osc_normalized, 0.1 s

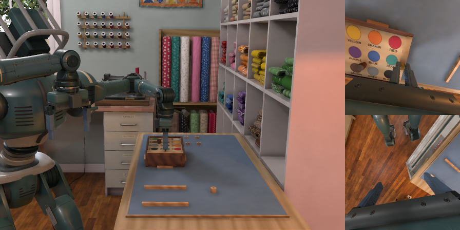R 350 -39 267, 0 0 -100, 0 100 0, 110. L 295 449 101, 0 0 -100, 67 -74 0, 13. Base. Camera 1271 -649 560, -63 74 -22, 76 65 1

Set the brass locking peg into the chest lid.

[0.000, 0.000, 0.000, 0.000, 0.000, 0.000, -1.00, 0.001, -0.001, -0.011, 0.000, 0.000, 0.000, 1.00, 0.000, 0.000, 0.000]
